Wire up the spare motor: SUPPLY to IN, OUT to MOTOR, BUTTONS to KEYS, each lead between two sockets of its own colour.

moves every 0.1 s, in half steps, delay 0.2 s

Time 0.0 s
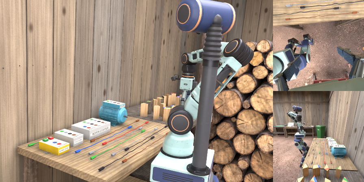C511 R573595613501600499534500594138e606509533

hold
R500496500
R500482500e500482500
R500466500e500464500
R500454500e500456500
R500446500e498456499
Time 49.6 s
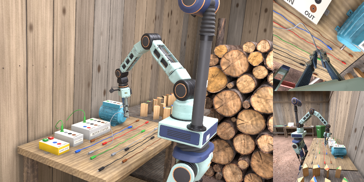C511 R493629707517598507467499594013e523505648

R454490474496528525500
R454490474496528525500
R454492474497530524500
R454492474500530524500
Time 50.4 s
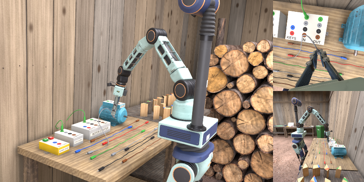C511 R472625695479598504514499599013e529498645

R455490475506528523500
R454492474506530523500
R451492476509530523500
R449492477512526523500
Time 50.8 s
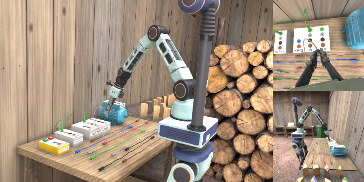C511 R463623690466593512533499595013e531494641

R440496481513522525500
R433502489515516528500
R433512506517508527500
R437518523516504526500
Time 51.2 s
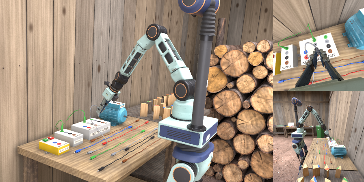C511 R449622685452583530552500585013e529493638

R447526526511500519500e494558568
R460532524505498511500
R479532515
R493526505501500502500
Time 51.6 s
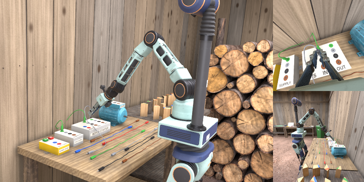C511 R436627689441571539555499584013e526503650

R500514500
hold
hold
hold
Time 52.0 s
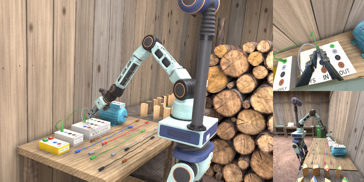C511 R435631690440570539555500584013e525509654

hold
R500508500499498498500
R500518503498498497500
R500524503
R500524500
R502516499
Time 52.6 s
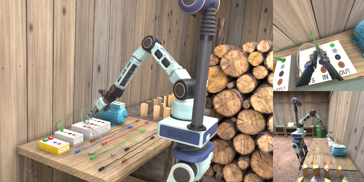C511 R435634690441571538554500584013e524510655

hold
hold
R500520500
R500532500
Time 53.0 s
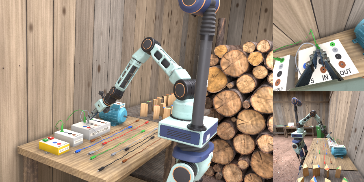C511 R435636690440570538554500584013e523512656

R501538502
R503544500
R503544500
hold
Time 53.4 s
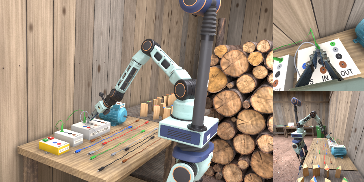C511 R434638690439569539554500584013e523515658

R503532500
hold
R503528500
R503514500
R503500500495502493510
